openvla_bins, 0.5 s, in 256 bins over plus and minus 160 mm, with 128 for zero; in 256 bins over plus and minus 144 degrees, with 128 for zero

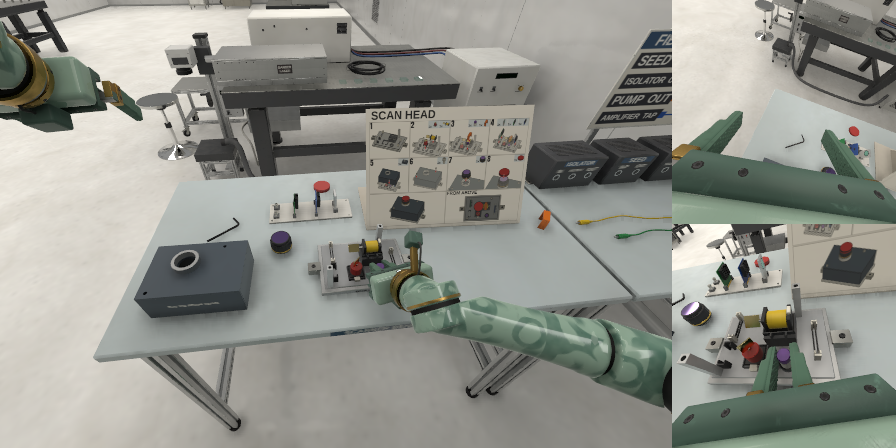R 95 93 604, -23 -12 97, 96 -20 20, 17. L -371 -163 425, -22 -4 98, 96 -19 21, 110. Base. Camera 531, 0 -72 -69

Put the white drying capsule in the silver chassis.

128 130 130 128 128 128 1 128 128 128 128 128 128 255 128 128 128
